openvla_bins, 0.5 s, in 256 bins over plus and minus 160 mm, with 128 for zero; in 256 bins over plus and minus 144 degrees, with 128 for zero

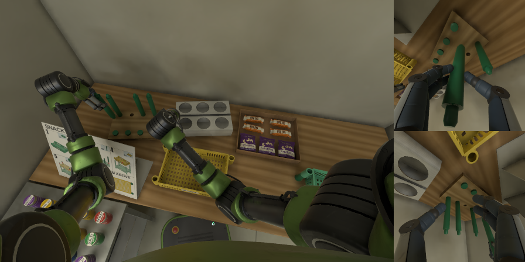R -153 -31 817, -37 15 91, -67 64 -38, 50, tips 0 -34 146, 12 33 147, -12 33 146. L -434 -130 812, 29 32 90, -51 -75 43, 16, tips 0 15 143, 12 -18 146, -12 -19 146. Base. Camera 880, 0 -50 -86

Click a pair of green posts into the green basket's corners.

128 146 159 128 128 128 101 128 128 128 128 128 128 128 128 128 128 146 158 128 128 128 4 128 128 128 128 128 128 128 128 128 128 128 128
